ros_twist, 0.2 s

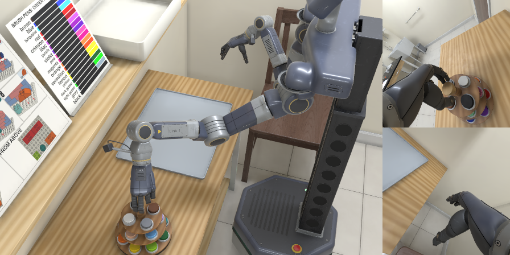R 402 -341 118, 0 0 -100, 100 0 0, 96, tips 15 -12 123, 21 106 124, 4 106 125, -13 107 122, -28 104 102. L 485 616 186, 0 0 -100, 36 -93 0, 42, tips 15 -18 124, 24 -75 125, 7 -75 125, -10 -41 65, -22 -39 59. Base. Camera 63 1384 1357, 22 -68 -70, -95 -31 0

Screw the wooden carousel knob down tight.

right_twist: {linear: {x: 0.000, y: 0.000, z: 0.000}, angular: {x: 0.00, y: 0.00, z: 0.00}}
right_gripper: {position: 0.096}
right_thumb: {thumb_x: 0.000, thumb_y: 0.000, thumb_z: 0.000}
right_index: {index_x: 0.000, index_y: 0.000, index_z: 0.000}
right_middle: {middle_x: 0.000, middle_y: 0.000, middle_z: 0.000}
right_ring: {ring_x: 0.000, ring_y: 0.000, ring_z: 0.000}
right_little: {little_x: 0.000, little_y: 0.000, little_z: 0.000}
left_twist: {linear: {x: 0.003, y: -0.001, z: 0.000}, angular: {x: 0.02, y: 0.00, z: 1.47}}
left_gripper: {position: 0.042}
left_thumb: {thumb_x: 0.000, thumb_y: 0.000, thumb_z: 0.000}
left_index: {index_x: 0.000, index_y: 0.000, index_z: 0.000}
left_middle: {middle_x: 0.000, middle_y: 0.000, middle_z: 0.000}
left_ring: {ring_x: 0.000, ring_y: 0.005, ring_z: 0.004}
left_little: {little_x: 0.004, little_y: 0.001, little_z: 0.006}
cmd_vel: {linear: {x: 0.000, y: 0.000}, angular: {z: 0.00}}
